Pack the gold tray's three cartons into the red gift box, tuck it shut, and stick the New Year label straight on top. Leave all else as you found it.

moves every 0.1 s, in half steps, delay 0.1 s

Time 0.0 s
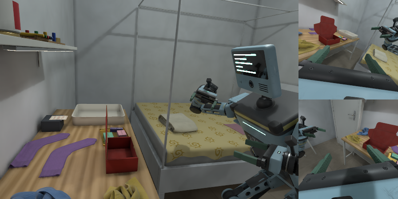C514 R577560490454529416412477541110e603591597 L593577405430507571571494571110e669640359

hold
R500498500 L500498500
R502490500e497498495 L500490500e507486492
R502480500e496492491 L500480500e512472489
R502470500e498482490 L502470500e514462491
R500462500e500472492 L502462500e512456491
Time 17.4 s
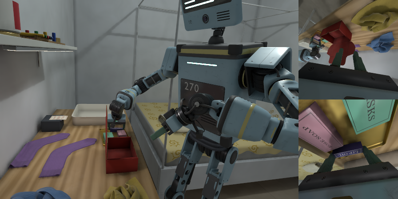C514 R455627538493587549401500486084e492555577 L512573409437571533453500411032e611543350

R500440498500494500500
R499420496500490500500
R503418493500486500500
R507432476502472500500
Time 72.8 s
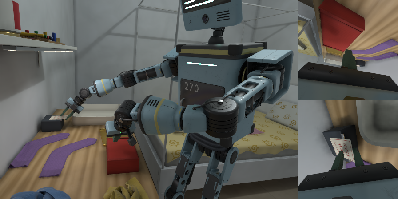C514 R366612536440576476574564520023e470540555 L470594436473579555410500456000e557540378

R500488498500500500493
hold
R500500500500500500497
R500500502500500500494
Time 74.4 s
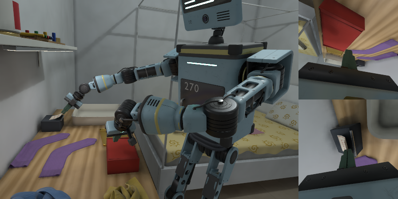C514 R365603536440576477574564520000e470535559 L470594436473579555410500456000e557540378

R508446500e507458541
R527444494498500500500e518454562
R549452483498500502500e528454572
R568472466499500504500
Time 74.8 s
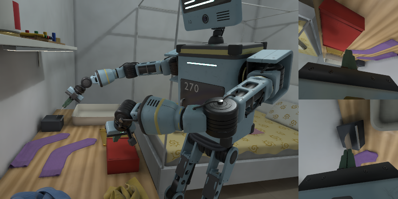C514 R371592534439576477573565520000e474525571 L470594436473579555410500456000e557540378

R581492451497500507500
R591508439497498507500
R598506433497498507500
R602504432498500509500
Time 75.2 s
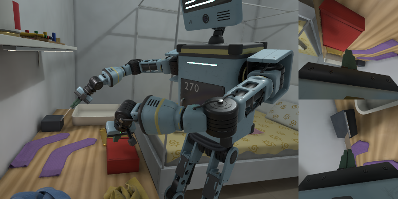C514 R390591523435572475570569519000e481522582 L470594436473579556410500456000e557540378

R604504432496500509500
R603504430496500509500
R603504430498500509500
R603506428498500509500
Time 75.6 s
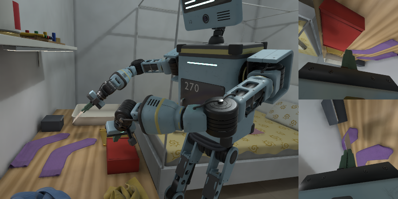C514 R413591508430567474565574517000e484523586 L470594436473579555410500456000e557540378

R601506427497498507500
R597506427497498507500
R593506430497500507500e478532464
R589508429499500506500e473538451
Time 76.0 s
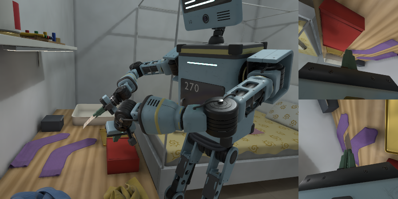C514 R434592493427562472560578516000e481529580 L470594436473579555410500456000e557540378

R586506428499500506500e473548441
R586506428499500506500e475556432
R586510428499500506500e478562421
R586508426499500506500e485566411
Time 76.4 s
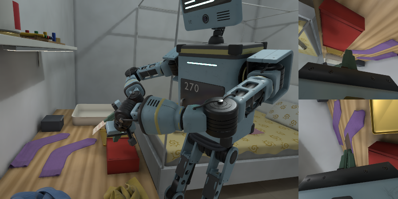C514 R453594478424558472557581515000e475540566 L470594436473579555410500456000e557540378

R586506424499500506500e491568404
R586508426499498506500e500568398
R584508426499498506500e508564396
R572506437499500506500e514554407
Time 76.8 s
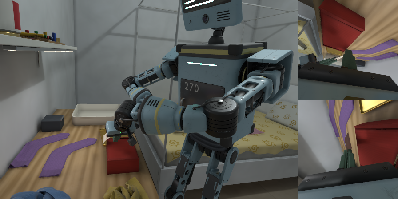C514 R472595462421555471553584515000e475555544 L470594436473579555410500456000e557540378

R559504450499500504500e516540425
R536504469
R513500487
hold
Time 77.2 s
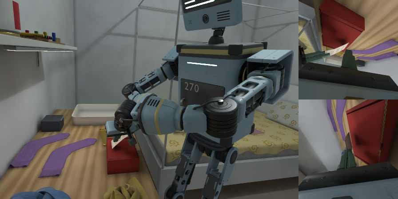C514 R480595455420553471551585514000e477561533 L470594436473579555410500456000e557540378

hold
hold
hold
hold
R498500502
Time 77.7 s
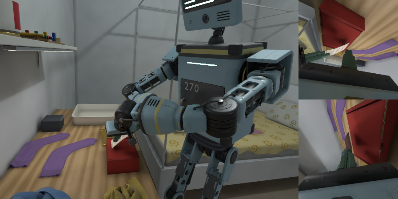C514 R480595455420553470551585514000e477560533 L470594436473579555410500456000e557540378

hold
hold
R502504500
R505518503500502500500
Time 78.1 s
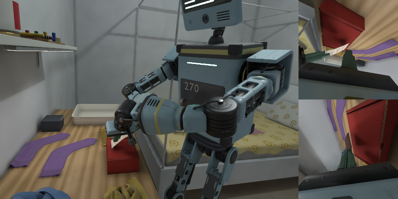C514 R480596455420553470551585514000e477560533 L470594436473579555410500456000e557540378

R510534506500504500500 L499502504
R512542508500504502500 L496514521
R512542508500504502500 L493530541
R510536506 L491540553
